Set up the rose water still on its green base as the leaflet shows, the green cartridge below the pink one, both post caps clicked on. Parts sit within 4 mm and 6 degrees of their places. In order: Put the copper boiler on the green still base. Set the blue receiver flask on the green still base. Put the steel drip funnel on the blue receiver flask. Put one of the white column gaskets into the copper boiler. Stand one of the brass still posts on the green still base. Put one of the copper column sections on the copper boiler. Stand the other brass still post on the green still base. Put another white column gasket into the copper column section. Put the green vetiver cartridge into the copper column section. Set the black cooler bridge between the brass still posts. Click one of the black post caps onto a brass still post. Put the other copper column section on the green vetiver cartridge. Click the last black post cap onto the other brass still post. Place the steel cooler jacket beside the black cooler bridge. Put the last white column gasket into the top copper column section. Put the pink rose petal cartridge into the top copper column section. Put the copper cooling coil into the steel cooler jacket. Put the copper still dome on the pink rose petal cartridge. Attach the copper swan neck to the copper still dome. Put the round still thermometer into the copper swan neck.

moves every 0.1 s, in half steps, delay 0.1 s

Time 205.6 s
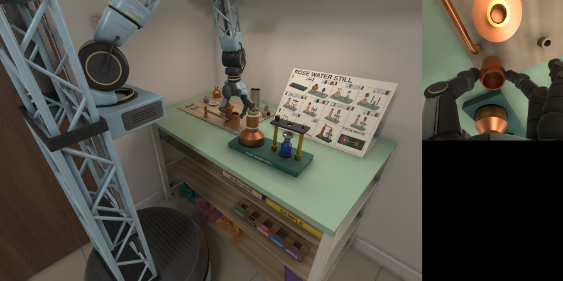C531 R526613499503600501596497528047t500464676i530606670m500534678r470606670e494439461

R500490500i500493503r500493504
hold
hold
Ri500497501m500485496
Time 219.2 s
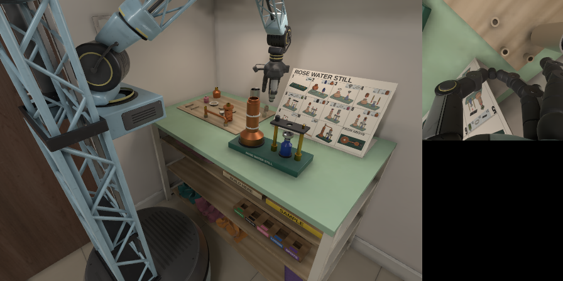C531 R572595514500600506513494599012t500480675i530595676m500516678r470595676e518457438

R469458395e459444424
R481466388e462452426
R495472386e467464425
R505476386e471472427
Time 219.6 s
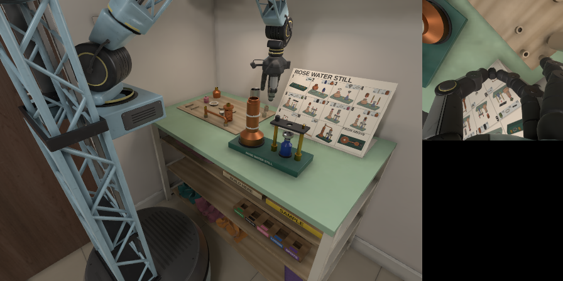C531 R567587492500600506513494599012t500480675i530595676m500516678r470595676e509445423

R511478385e473480427
R514480384
R516480384
R518482385
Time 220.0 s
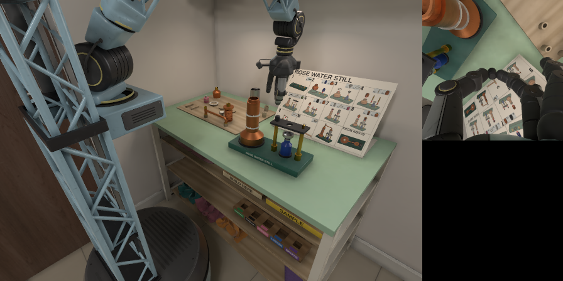C531 R569583469499600506513494599012t500480675i530595676m500516678r470595676e503440408

R520482386
R521482385
R521482385e474496437
R521482387e475500438
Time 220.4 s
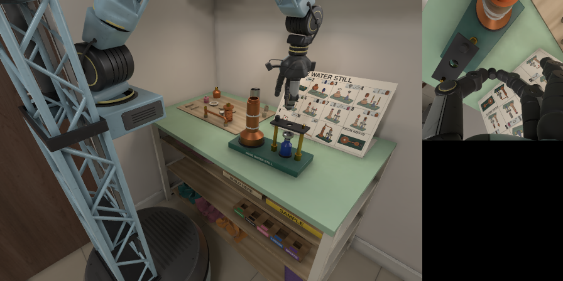C531 R573579446499600506513494599012t500481675i530595676m500516678r470595676e497437396

R521484395
R520486404
R516490418
R514492436
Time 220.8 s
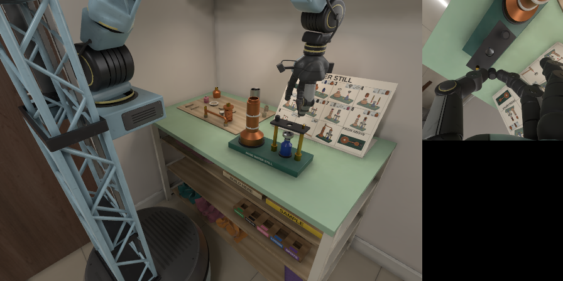C531 R577576425499600506513494599012t500481675i530595676m500516678r470595676e493437384

R508496464
R504498488
hold
hold
R497516500501500498500
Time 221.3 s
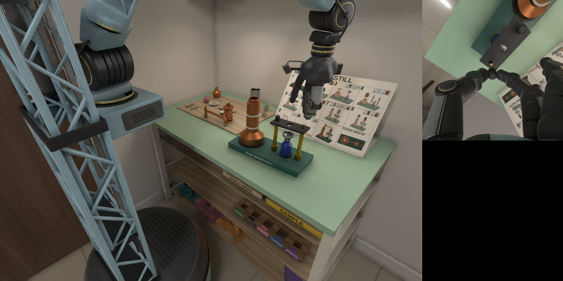C531 R578575418498600506513495599012t500481675i530595676m500516678r470595676e492438381

R494530501
R493534500501500498500
R497524500
R497518500
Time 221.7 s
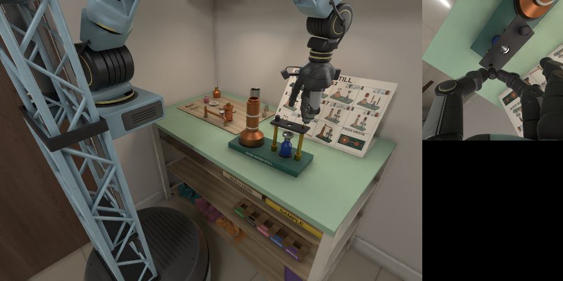C531 R577580418499600506513494599012t500481675i530595676m500516678r470595676e493439380

R500514500
R500514500
R500512500
hold
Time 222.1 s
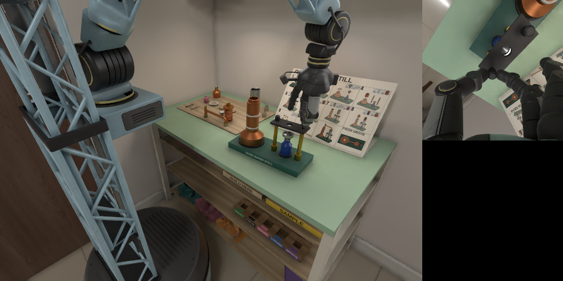C531 R577583418500600506513494599012t500481675i530595676m500516678r470595676e495441380

hold
hold
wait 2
R500506500
R500512500
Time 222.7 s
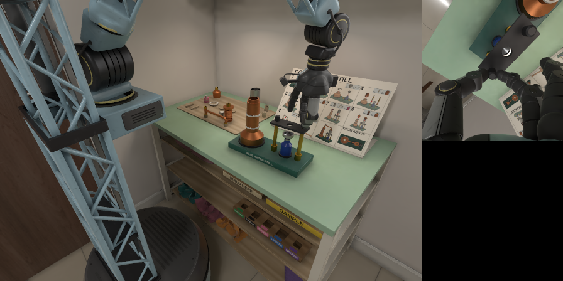C531 R577584418500600506513494599012t500481675i530595676m500516678r470595676e495441380

R500514500
R500512500
R500508500
R500512500
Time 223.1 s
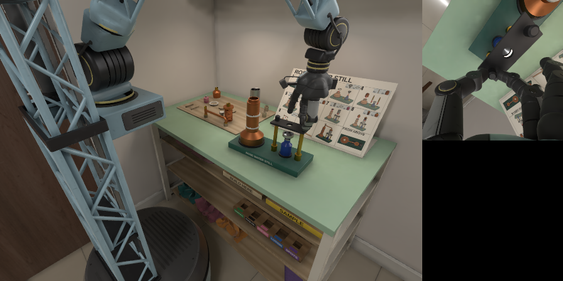C531 R577586418500600506513494599012t500481675i530595676m500516678r470595676e496442380

R501514498
R498516499
hold
R498516499
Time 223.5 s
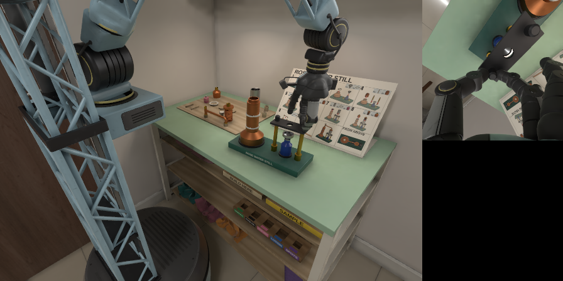C531 R577586418500600506513494599012t500481675i530595676m500517678r470595676e497442380

R500516500
hold
R500516500503500500500
hold
hold
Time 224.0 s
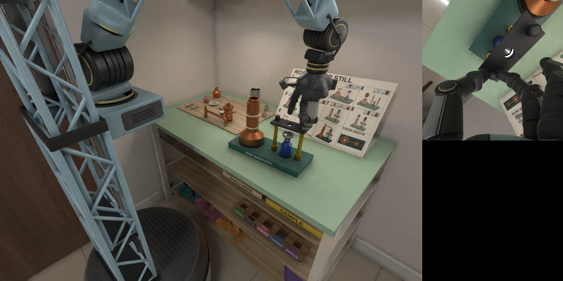C531 R577586418500600506513494599012t500482674i530595676m500517678r470595676e496442380

hold
R499508502e504508488
R500502500
R500498500
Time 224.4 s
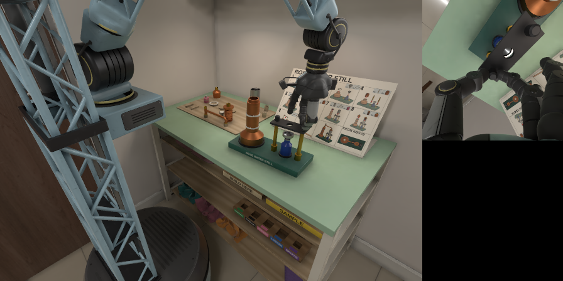C531 R577586418500600506513494599012t500482674i530595676m500517678r470595676e496442380

R500492500
hold
hold
hold
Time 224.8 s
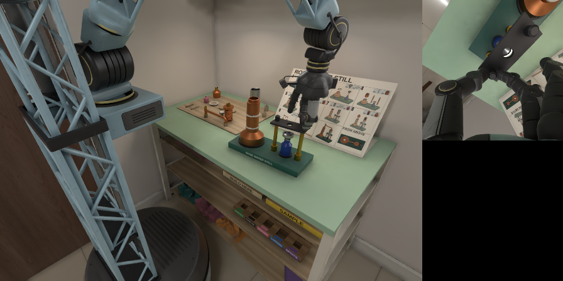C531 R577585418500600507513493599012t500481675i530595676m500517678r470595676e496442379

hold
R500502500
R500506500
hold
hold
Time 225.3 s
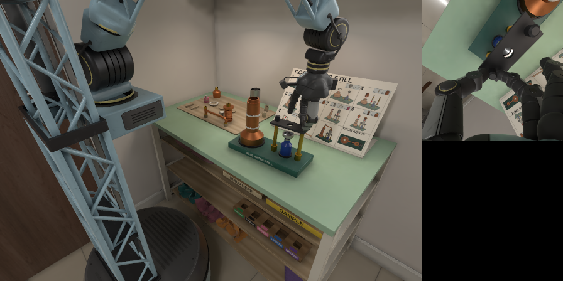C531 R577586418500600507513493599012t500481675i530595676m500517678r470595676e496442379

hold
R500500500t500508497m500487495
R500498500t500503499m500496498
Rt500499500m500501500
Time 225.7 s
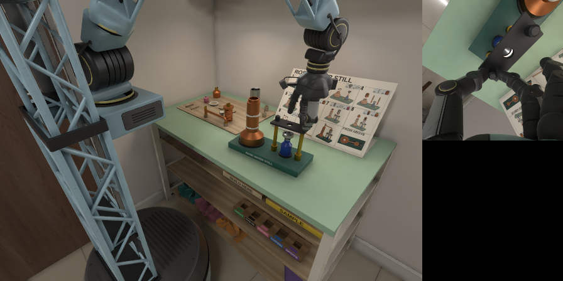C531 R577586418500600507513493599013t500481675i530595676m500517678r470595676e496442379

R500496500
R500494500t500499500
R500488500t500499500m500500499
R500482500t500497500m500502500
R500474500t500492500i500510495m500508500r500510495
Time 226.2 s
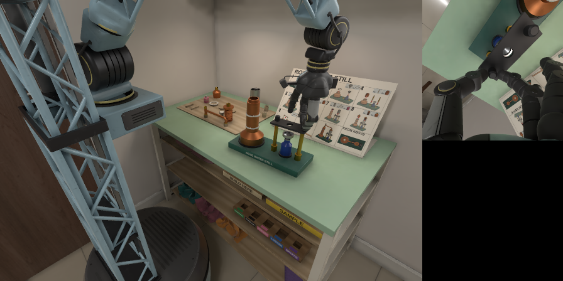C531 R577585418500600507513493599016t500479675i530595676m500519678r470595676e495442379

R498466499i500518490r500519490
R498462499i500523486r500523486
R500472500
Ri500512491
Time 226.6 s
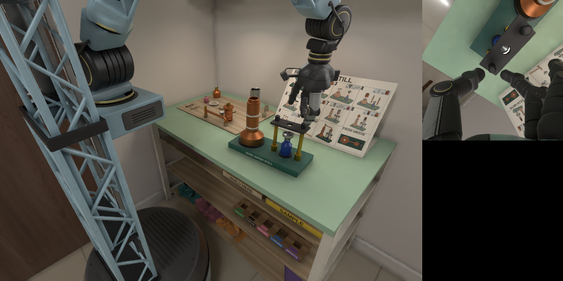C531 R577578418500600507513493599030t500472675i530611668m500526678r470612667e492439379

Ri500507494r500505495
Rr500504496
Rr500506495
Rt500500501i500503498
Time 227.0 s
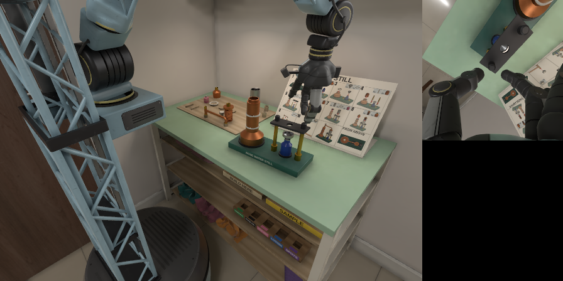C531 R577577418500600507513493599032t500471675i530622659m500527678r470615665e491438380

R498500503t500498501m500502500
R493494524499502502500t500494501i500502498m500506500r500505496
R487490550499506502500t500491500m500509500r500505496
R481488572500516503500t500489500m500511500r500505496
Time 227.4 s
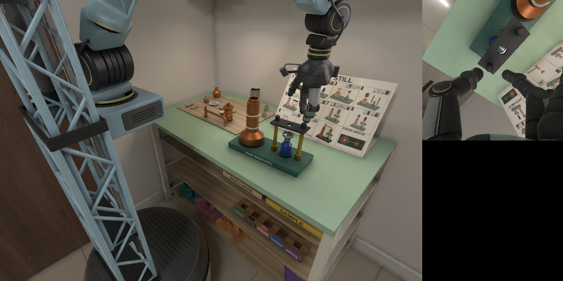C531 R577576421500600507514493599038t500469676i530625657m500530678r470619662e491438380

R476488581501526506500t500488500m500511500r500504496
R477490584500534507500t500489500m500510500r500503497e507488549
R478496585500536507500
R480500584503538507500
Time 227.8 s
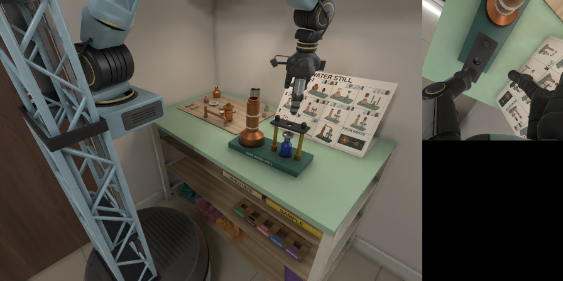C531 R572574437498600507532494594063t500456676i530625657m500542678r470624658e492435390

R480500584503538507500
R480500584503538507500
R480502584503536507500
R478504583505536506500
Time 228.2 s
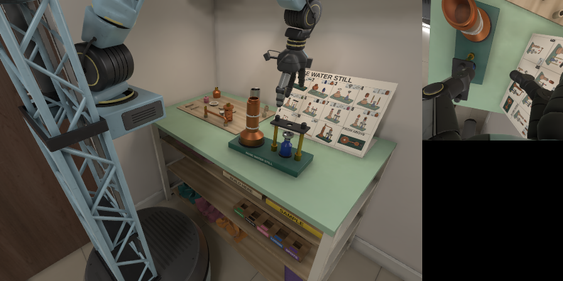C531 R568575454495599509557495582067t500454676i530625657m500544678r470624657e494433400

R478504583505538506500
R477504584505538506500
R477504587504536505500e505500541
R477504587505536503500
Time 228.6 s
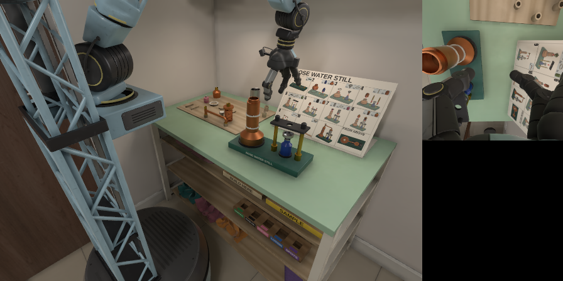C531 R564576471494599514577496564068t500453676i530625657m500544678r470624657e495433410

R476504589507538505500
R474504587507538505500
R475506587507538505500
R474506587506538502500
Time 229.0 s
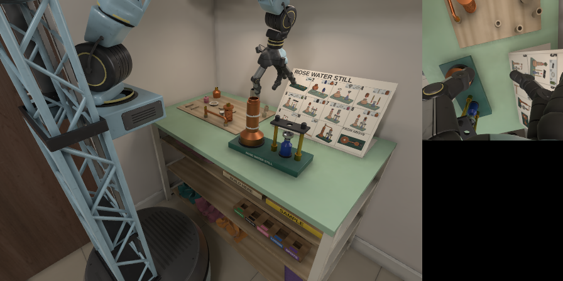C531 R559577489495598519591496541068t500453676i530625657m500544678r470624657e496432419

R474506587506536502500
R476504586506536502500
R480506584509538501500
R482508583507538500500
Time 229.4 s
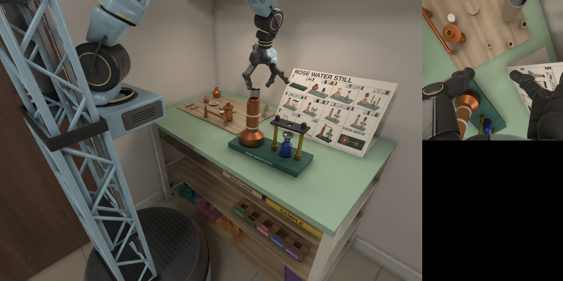C531 R554578507499597524599497516068t500453676i530625657m500544678r470624657e494432430

R484508584507538500500
R489510588507538500500
R493514589508538499500
R502520590507536497500
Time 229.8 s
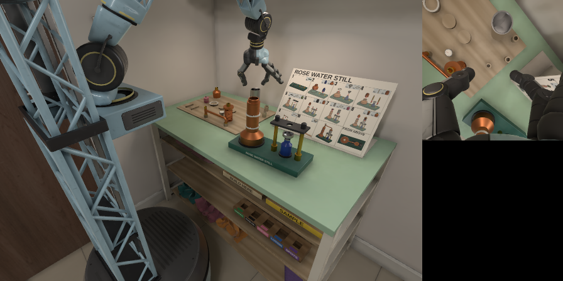C531 R552580525505596528599498489068t500453676i530625657m500544678r470624657e492432443

R508522589507536497500
R519522587507532497500
R525524579504526498500e503532571
R530524568502516497500
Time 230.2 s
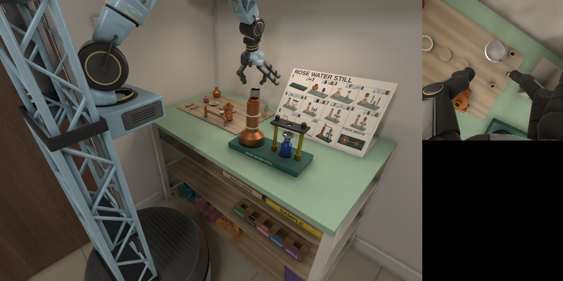C531 R554584543513594530594498465068t500453676i530625657m500544678r470624657e491436459

R526520553502508497500
R516510529
R507502510
hold
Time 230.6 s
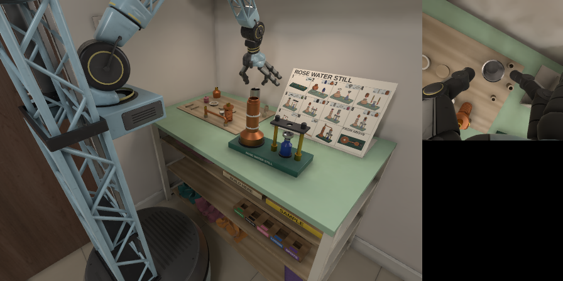C531 R558587552515594530592498460068t500453676i530625657m500544678r470624657e493442468

hold
hold
R502520497
R505542496
R505552496
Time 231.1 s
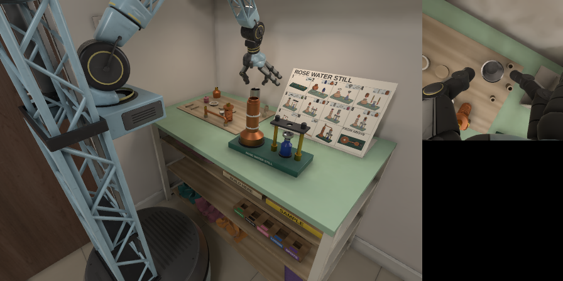C531 R559588552516594531592497460068t500453676i530625657m500544678r470624657e493442468

R503544500
R498532499
R498528499
R500516500
